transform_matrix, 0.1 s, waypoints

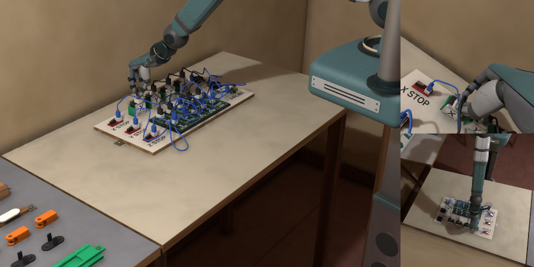R 737 258 93, 3 15 -99, 99 15 5, 4, tips 17 34 124, 16 61 125, 7 45 63. Base. Camera -654 1175 867, 67 -56 -49, -65 -76 -1
matrix: -0.158 0.987 0.031 0.737 0.977 0.152 0.153 0.258 0.146 0.054 -0.988 0.093; gripper: 0.004; thumb: 0.017 0.034 0.124; index: 0.016 0.061 0.125; middle: 0.007 0.045 0.063
base: 0.000 0.000 0.000

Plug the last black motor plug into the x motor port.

matrix: -0.190 0.982 0.003 0.737 0.976 0.189 0.105 0.256 0.103 0.023 -0.994 0.091; gripper: 0.000; thumb: 0.016 0.046 0.120; index: 0.018 0.048 0.120
base: 0.000 0.000 -0.001
